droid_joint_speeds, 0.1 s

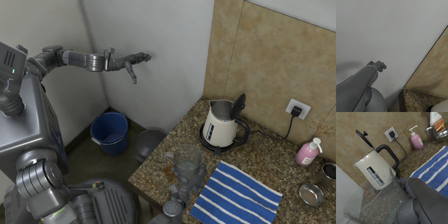R joints 14 52 -32 94 126 -19 1, 497 -213 78, 18 93 -31, 98 -19 0, 96, tips 14 -12 122, 20 112 120, 4 104 126, -12 104 123, -28 102 104. L joints 31 58 -33 136 17 -73 127, 480 217 246, 63 -57 -53, -67 -74 0, 96, tips 15 36 106, 21 -129 107, 4 -130 108, -13 -131 104, -30 -124 85. Torso joints 334. Camera 227 -681 1139, 23 57 -79, 92 -39 -1

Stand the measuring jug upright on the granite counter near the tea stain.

[-0.01, -0.03, 0.01, -0.03, 0.00, -0.02, -0.03, 0.05, 0.000, 0.000, 0.000, 0.000, 0.000, 0.000, 0.000, 0.000, 0.000, 0.000, 0.000, 0.000, 0.000, 0.000, 0.000, 0.00, 0.00, 0.00, 0.00, 0.00, 0.00, 0.00, 0.00, 0.000, 0.000, 0.000, 0.000, 0.000, 0.000, 0.000, 0.000, 0.000, 0.000, 0.000, 0.000, 0.000, 0.000, 0.000, 0.000]
